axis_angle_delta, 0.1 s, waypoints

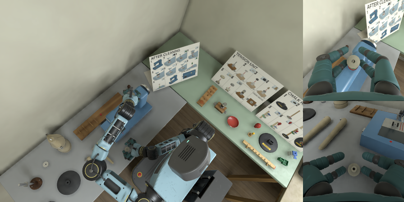R 352 97 35, 71 41 -57, 50 -87 0, 33, tips 19 -25 109, 19 25 109, -19 24 109, -19 -25 109. L 523 -139 298, 44 -63 -64, -82 -58 0, 22, tips 19 19 131, 19 -19 131, -19 -21 131, -19 20 131. Base. Camera 207 194 1290, 19 -35 -92, -72 -68 12

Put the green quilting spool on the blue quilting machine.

right position: 0.1 0.0 0.1; rotation: 0.58 -0.63 -0.52 0.3; gripper: 3.3; thumb: 0.0 0.0 0.0; index: 0.0 0.0 0.0; middle: 0.0 0.0 0.0; ring: 0.0 0.0 0.0
left position: 0.0 0.1 -1.3; rotation: 0.70 -0.22 -0.68 0.4; gripper: 2.1; thumb: 0.0 0.0 0.0; index: 0.0 0.0 0.0; middle: 0.0 2.3 -0.9; ring: 0.0 -2.5 -1.1
base: -0.1 0.0 0.1
